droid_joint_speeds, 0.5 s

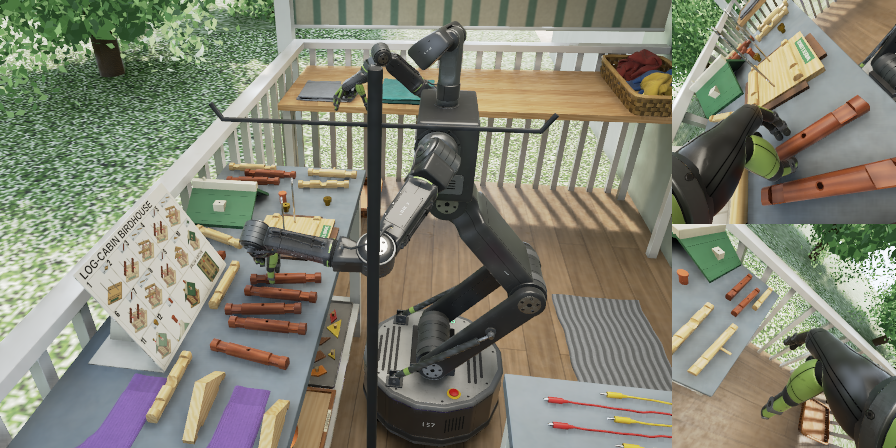R joints -2 71 39 125 77 -98 22, 358 -418 229, 0 0 -100, 100 0 0, 96, tips 15 -12 123, 23 106 124, 6 106 125, -10 40 66, -21 39 59. L joints 41 58 -32 77 100 -87 -75, 464 371 30, 0 0 -100, -16 99 0, 36, tips 15 -21 124, 24 -72 125, 6 -72 125, -10 -40 66, -21 -39 60. Torso joints 385. Base. Camera 59 1535 942, 16 -83 -53, -98 -17 -3

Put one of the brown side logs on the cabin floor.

[0.00, 0.00, 0.00, 0.00, 0.00, 0.00, 0.00, 0.00, 0.000, 0.000, 0.000, 0.000, 0.000, 0.000, 0.000, 0.000, 0.000, 0.000, 0.000, 0.000, 0.000, 0.000, 0.000, -0.02, -0.01, -0.01, -0.02, -0.01, 0.02, -0.03, 0.63, 0.000, 0.000, 0.000, 0.000, 0.000, 0.000, 0.000, 0.000, 0.000, 0.000, 0.000, 0.000, 0.000, 0.000, 0.000, 0.000, 0.000, 0.000, 0.000]
